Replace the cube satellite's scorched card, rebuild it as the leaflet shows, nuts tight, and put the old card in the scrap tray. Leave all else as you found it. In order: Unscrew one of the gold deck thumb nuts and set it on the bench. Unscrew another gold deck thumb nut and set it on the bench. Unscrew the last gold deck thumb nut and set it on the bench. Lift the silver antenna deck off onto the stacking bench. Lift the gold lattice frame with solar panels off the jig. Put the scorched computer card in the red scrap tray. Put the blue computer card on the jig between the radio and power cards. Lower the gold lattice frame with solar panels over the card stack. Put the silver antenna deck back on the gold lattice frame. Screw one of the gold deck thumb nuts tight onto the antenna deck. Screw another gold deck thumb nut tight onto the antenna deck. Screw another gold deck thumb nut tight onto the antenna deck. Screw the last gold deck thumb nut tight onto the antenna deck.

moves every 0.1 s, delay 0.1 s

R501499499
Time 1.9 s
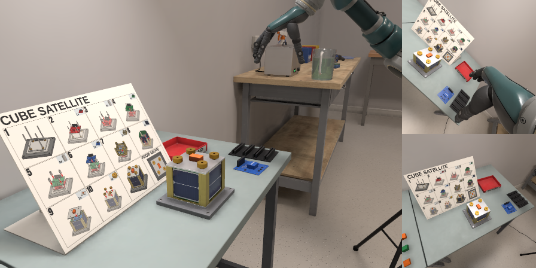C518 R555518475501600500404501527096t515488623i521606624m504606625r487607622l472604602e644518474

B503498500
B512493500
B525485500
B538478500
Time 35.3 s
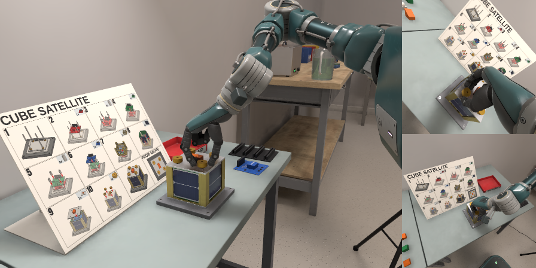C518 R502571425500600499403500524025t515527624i524567625m506566625r490540562l478540558e559492492

R501502499501514500500t500505500i500496500m500495500e487498489
Rt500499500i500496500m500500499
R501501499501502499500t500504499i499500500m500497499
Rt500510497i499498499m499494498r500500498l501500498
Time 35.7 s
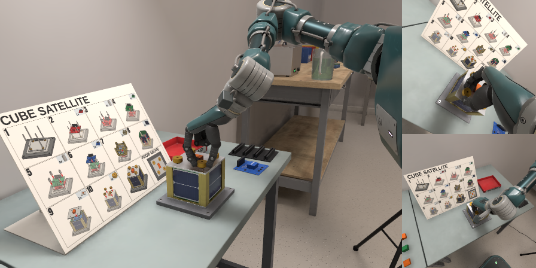C518 R502571425500600500409500541019t515529625i524563625m507564625r490540566l478539560e552492487

R501500499t501512497i499497499m499493498r500500497
Rt501509498m500494498r500500497l501500497
R501500499500490500500r500500497
R501500499500477500500t500509498r500500497l500500498
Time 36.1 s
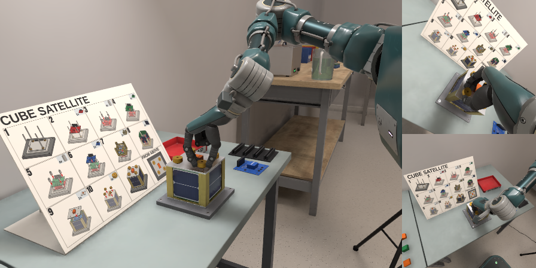C518 R502572424500600500409500541017t516531624i523563625m506564625r490540563l479540557e552492487

R501500500500462500500r500500497l500500498e533503526
R501500500500451500500e539500526
R501500499499451501500t499511497i499495499m499493498r500501497l500501498e534493518
R500499499499458501500t498512496i499494498m499493497l500501498
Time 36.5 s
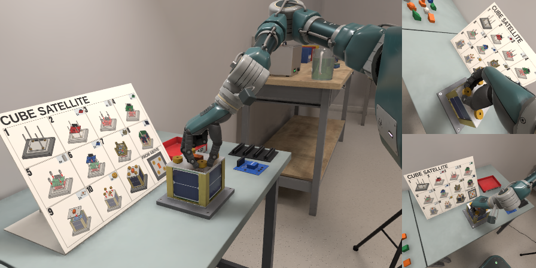C518 R502572425501600501401501487017t517531624i523563625m507563625r490540560l479540555e563492494

R500499499500463500500t498513496m500492497l500501498
R500500499500466500500r499501498l500501498e506484497
R499499500499470501500l500501498e503492498
R499499500499473501500t498511497i500496499m500494498r500501499e503513506
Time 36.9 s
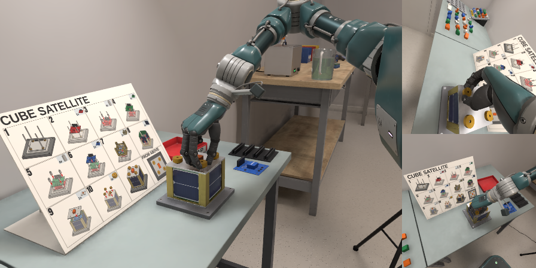C518 R502572425501600501420501440016t516531624i523562625m506563625r490541557l478541552e569487496

R499499499500474501500t498512496m499493497r500502499e503532513
R499499499500472500500t498513496i499495499e501541513
R499499499500466500500e497548510
R499499499500460500500i499495498e489548503
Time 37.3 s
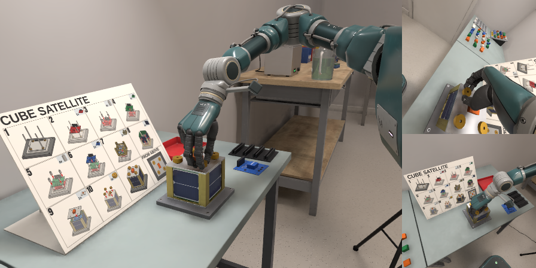C518 R502572425500600501448501414016t516531624i524562625m506563625r490543556l478542551e569495499

R499499499500454500500
R499499499500449500500
R499499498500445500500e462514477
R499499498500443500500
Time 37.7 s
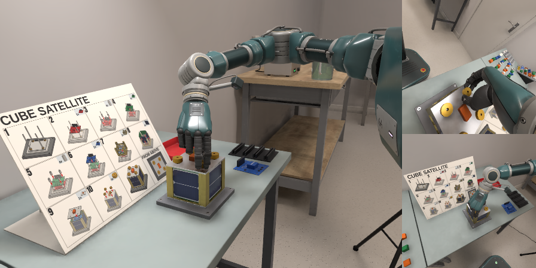C518 R502572425500600500511500401016t516531624i524563625m506563625r490543556l478542551e562510497

R499499498500442500500e457503466
R500499498501442500500
R500499497501442500500e464493463
R500499497501443500500t497512496
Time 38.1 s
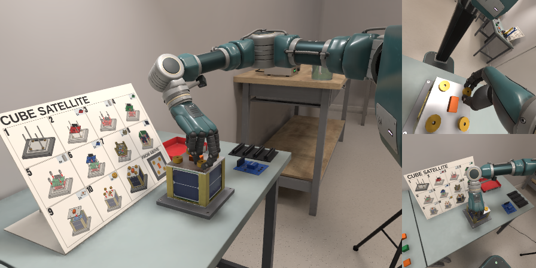C518 R502572425499600500579500438016t516532624i524563625m506563625r490543556l478542551e546512486

R501499497501443500500e472492465
R501499497502442500500e478482467
R501499497502446500500e483477471
R501499497502453500500e488477476
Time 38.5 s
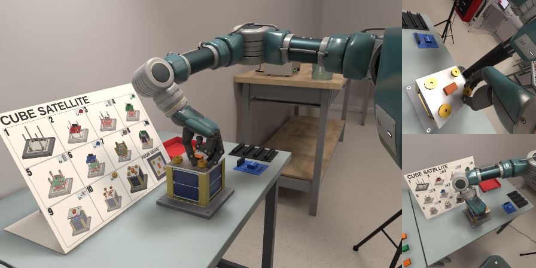C518 R502572425499600499599501513016t516532624i524563625m506563625r490543556l478542551e536507473

R501499498501475499500t498506499i500497500m500496499
R501499498501505500500t499500500i500499500m500499500e500495498
R501498499500532500500t500499500i500501500m500501500
R501497499500547500500t500499500i500502500m500502500e510504517
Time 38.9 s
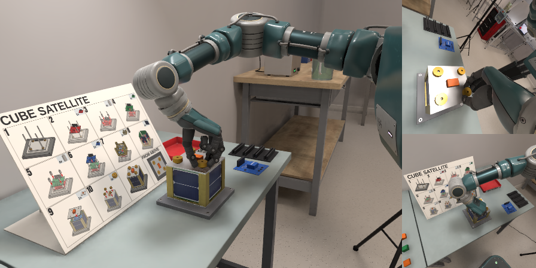C518 R502571425500600500595500532018t516530624i524563625m506564626r490543556l478542551e533501468

R500497499500553499500t500498500i500502500
R500498499500555500500e519502527
R501499500500556500500
R501498500500556500500e530499534
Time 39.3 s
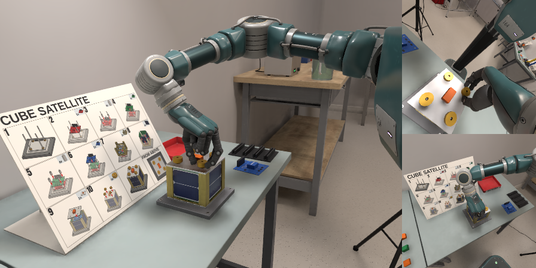C518 R502571425500600500592500460022t515528624i524566625m506566626r490543556l478542551e538503476

R501499499499556500500
R501499499499556501500e537495533
R501500500499555500500
R501499500499555500500t500499500m500501500r500499502l500500503e539488526
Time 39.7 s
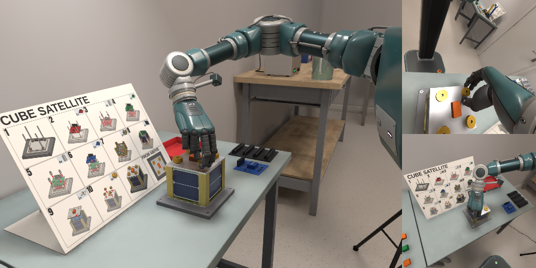C518 R502571425500600501537500407023t515528624i524566625m506566626r490543556l478542551e552502489

R502500499499553501500i499500500r500497503
R502499498500550501500r500497503e530475512
R502499498500545501500r500499502l500500501
R501499498499534501500r500500502l501498503
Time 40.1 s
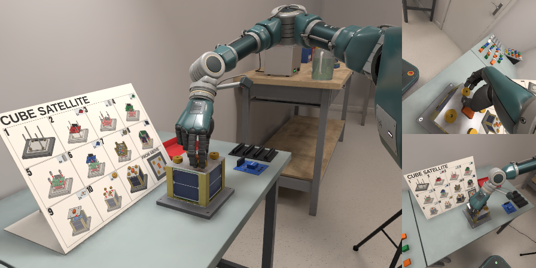C518 R502571425501600500466501406024t515528624i523566625m506567626r490540559l478542554e565495497

R501499498499524500500r500501504l501498503e505468491
R501500498500519500500
R501499498501518500500r500500504l501499503e496463479
R502500498500518500500r500500502l500500502e497471482
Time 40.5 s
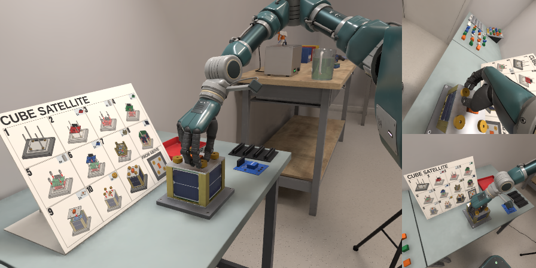C518 R502571425500600500435500424024t515527624i523566625m506567626r490541563l479540557e568481493

R502500499500518499500r500500502l500500502e499484490
R503501498500519499500e501503503
R502500498500522500500e504523516
R501500499500524500500i500501500e504533521
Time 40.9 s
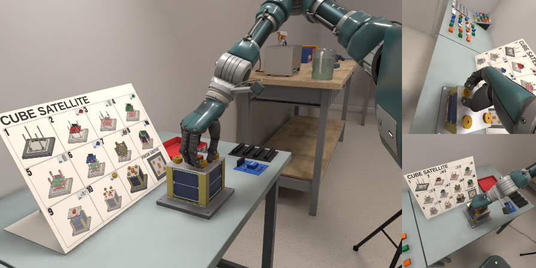C518 R502571425501600500418501443024t515527624i523566625m506567626r490541565l478539559e567474488

R500500499500524500500e501534517
R500500498501527500500r500500501e495534512
R500500498501538500500e485530504
R500500499500547500500
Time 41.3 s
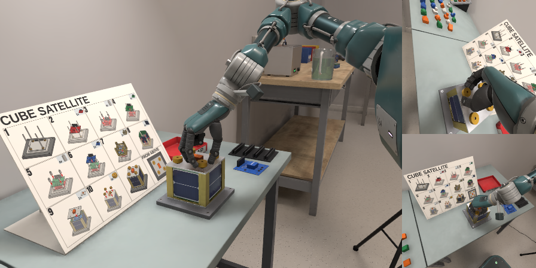C518 R502571425500600500403501476025t515527624i523567625m506567626r490541566l478539560e567487495

R501501498500546500500
R501502498501538500500t500504500i500497500m501496500e469499478
R501502498501525500500t500505500i500495500m501494500
R501502499501514500500t500505500
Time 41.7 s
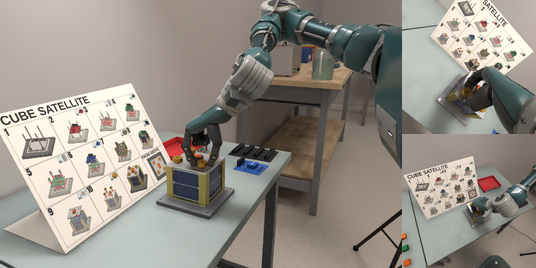C518 R502571425500600500406500534021t515529625i523565625m506565626r490541566l478539560e556492490

R501501500500506500500t500501499i501500500m500498499
Rt501507498i500499499m499496498r500500499l500500499
Rt501512497i499496499m499493497r500500497l501500497
Rt501515496i499494499m499492497
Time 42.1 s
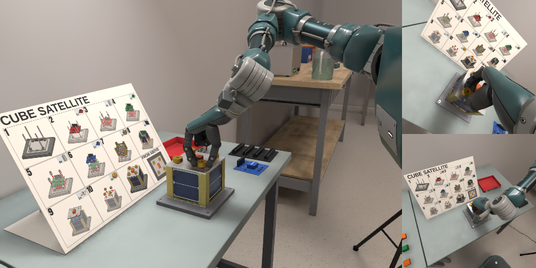C518 R502572425500600499409500541018t516530624i524563625m506564626r490541566l478539559e552492487

Rr500500497l501501497
R501500499501491500500i499494498m500491497r500500497
R501500499501477500500r500500497l500500498
R501500500500462500500t500514496m500492497r500500497l500500498e532501524
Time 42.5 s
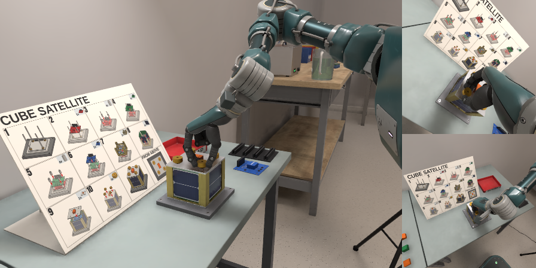C518 R502572425500600500406500534016t516531624i523562625m506563626r490541561l479540555e553492488

R501500500500451500500t499513496i499496498m500493497l500500498
R501499499500451500500t499514496i499495499r500501497l500501498e534494519
R501499499499457500500m500492497l500501498e524487509
R500499499499463500500i499493498l500501498
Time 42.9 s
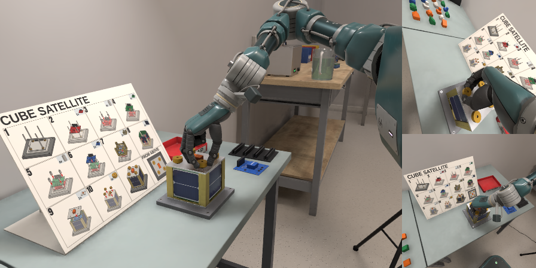C518 R502572425501600501404501472016t517532624i523563625m506563626r490541558l479541553e566491496

R500499499499467501500t498513496r499501498
R499499499500470501500e503495500
R499499499500473501500t498511497i500496499m499493497r500501499e502511505
R499499499500474501500t498513496i500495499m499492497r500501499e502530511
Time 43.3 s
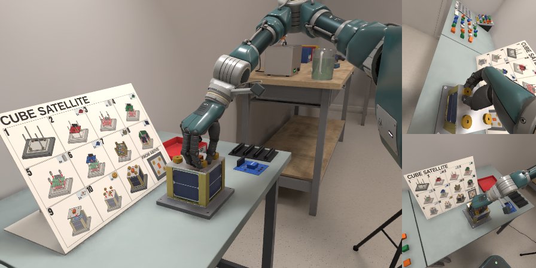C518 R502572425501600501426501433016t516531624i523562625m507563626r490542556l478542551e569486496

R499499500500472500500t498514496e501542513
R499499499500466500500i499495498e497548510
R499499499500460500500e488547502
R499500499500454500500
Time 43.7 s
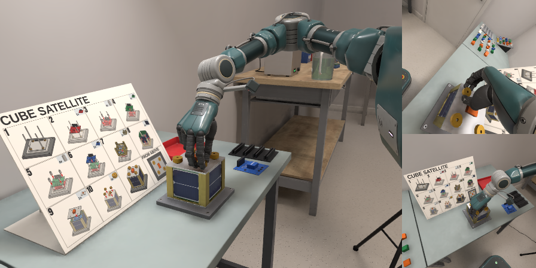C518 R502572425500600501460501408016t516531624i524562625m506563626r490543556l478542551e569500500

R499500499500448500500
R499499499500444500500e464513478
R499499498500443500500
R500499498501443500500e458505467
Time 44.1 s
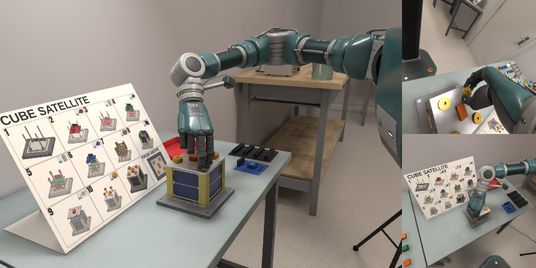C518 R502572425500600500531500405016t516532624i524563625m506563626r490543556l478542551e558511495

R500499498501442500500e461499465
R500500498501442500500e464492463
R501499498501442500500
R501499498502443500500t496513496e473493466
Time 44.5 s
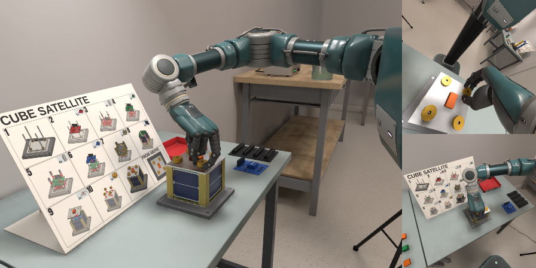C518 R502572425499600499589500455016t516532624i524563625m506563626r490543556l478542551e543511482

R501500498502443500500e477484467
R501499498502446500500e483480472
R501499497502453500500e488478476
R501499498501475500500t499507498i500497499m500495498
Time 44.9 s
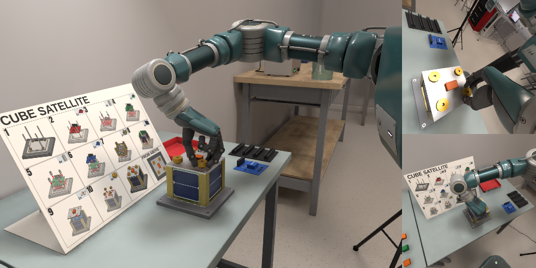C518 R502571425500600499596501529016t515532624i524563625m506563626r490543556l478542551e534505470

R501499498501505500500t501500500i500501500m500499500e500494498
R501498499500532500500t500499500m500501500
R501498499501547500500t500499500i500502500m500502500e510502516
R501498500500553499500t500498500i500502500m500502500
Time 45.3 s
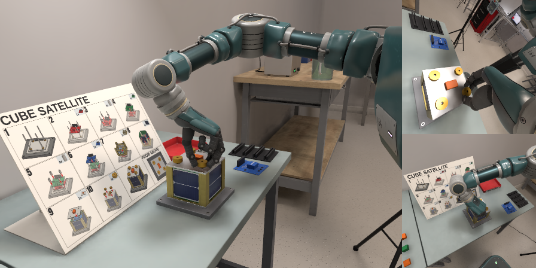C518 R502571425500600500599500516020t515530625i524565625m506565626r490543556l478542551e534502469

R500497499500555500500t500498500m500503500e519503527
R500498500499556500500
R501498500500556500500t500498500i500499500r500500501l500500501e530500534
R502499500499556500500r500499502
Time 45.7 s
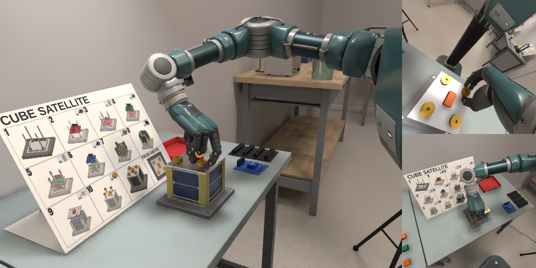C518 R502571425500600500582500443024t515528625i524567625m506568626r490543556l478542551e541503479

R501499499499556500500e537495533
R501500500499555500500l500499501
R501500499500555500500r500500502e538487525
R502500499500553501500t501500500i499500500l500500501
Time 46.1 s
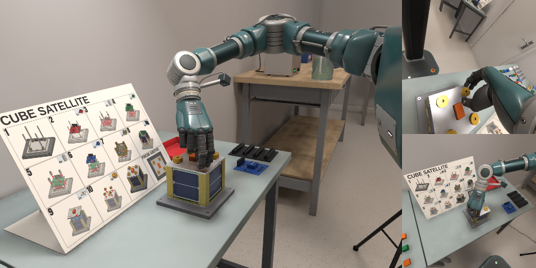C518 R502571425501600500519500402024t513528624i524566625m506568626r490542558l478541552e555501492

R502500499499550501500r500500501l501500501e530475512
R502499499499545501500t501499500
R502499498499534501500r500499501l501499502
R501499497500524500500
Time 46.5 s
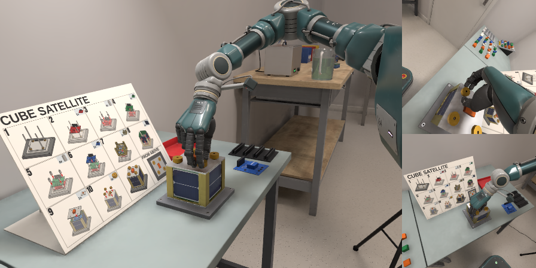C518 R502571425500600500453500412025t515527624i523566625m506568626r490542559l478541554e567491497

R501500498500519500500r500500502
R501500499500518500500m500499499r500500502l500500502
R502499499500518500500i500501500r500500503l500499504e496466479
R502499498500518499500l500499503e497479486
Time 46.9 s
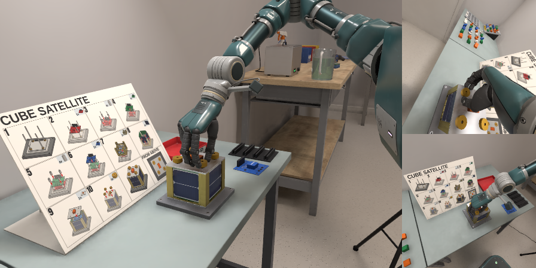C518 R502571425500600500431500428025t515527624i523566625m506567625r490541562l479540556e568479492

R503500497500519499500r500500502l500500502e501501501
R502501498500522499500r500500502e504522515
R501500500500523500500l501500501e504532519
R500500500500523501500r500500502e501533516
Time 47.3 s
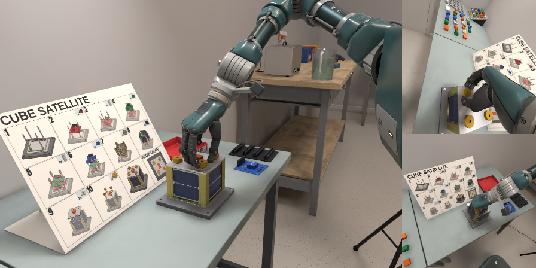C518 R502571425501600500414501450025t515527624i523567625m506567625r490541565l478539559e568477491

R500500498501526500500r500499501e496533513
R500500498501537500500e485532504
R501501498500546500500
R501501498500546500500
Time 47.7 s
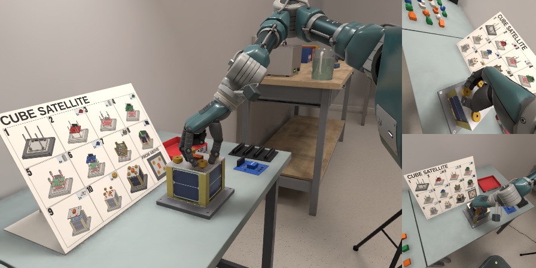C518 R502571425500600500400500491025t515527624i523567625m506567625r490540566l479539559e565490495

R500501498501539500500t500503500i500498500m500497500e468499477
R501502499501527500500t500505500i500496500m500495500
R501502499501516500500i500496500
Rt500499500i500496500m500499500
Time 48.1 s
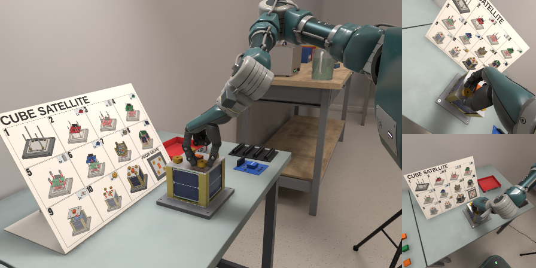C518 R502571425499600500408500538020t515529625i523564625m506564625r490540566l479539559e554492488

Rt500503499i500499500m500498499
Rt500509497i500498499m500496498r500501498l500500498
R501500499500500500500t501513496i499496498m500494497r500500497
R501500499t500510498i499497499m500495499r500500497l501500497
R501499499500492500500t500509498m500495499r500500497
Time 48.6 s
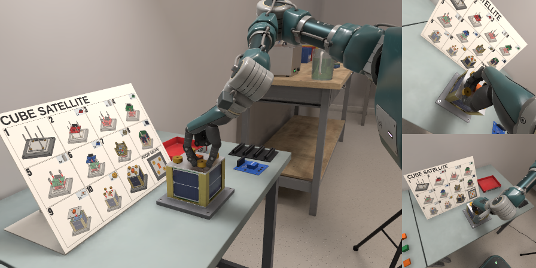C518 R502572425500600500409500541017t516531624i524563625m506563625r490540564l479539558e552492487

R501498499500478500500r500500497l501500497e519500515
R501498499500463500500i500496499m500495498r500500497
R501498499500452500500t500510498r500500497l500500498e538500526
R500497499500451500500t500511497i499495499m500494498r500501497l500500498e535495520
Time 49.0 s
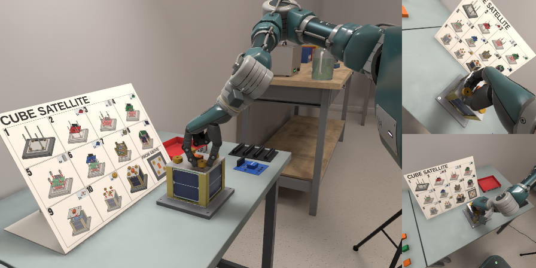C518 R502571425500600500401500516017t516531624i523563625m506563626r490540560l480539555e559492492

R500497499500457501500t499512496i499494498m500493497l500501498e525487510
R500496499499463501500t499512496m500492497r499501498
R500496499499466501500t499513496i499492498m500491497l500501499
R499496499499469501500i499493498r499501499l500501499e505495501
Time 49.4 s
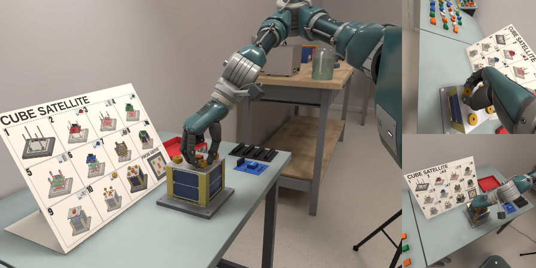C518 R502571425501600501410501456017t517532624i524563625m506563626r490541558l479540552e569488496

R499496499500471501500e503513506
R499497499500472501500e502531511
R499497499500470501500t498514496r500502499l500501499e500543512
R499496499500464500500e494549508
